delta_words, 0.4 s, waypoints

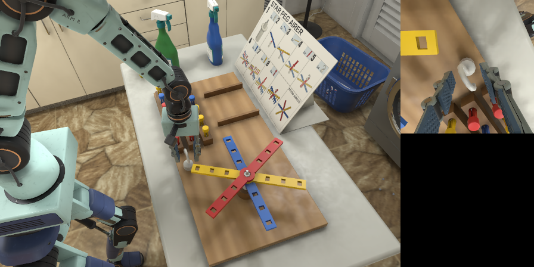R -101 761 566, -1 100 0, -100 -1 -1, 46. Base. Camera 843, -6 76 65, 100 8 0

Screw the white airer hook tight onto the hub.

R down 35 tipaway 0 B500500500
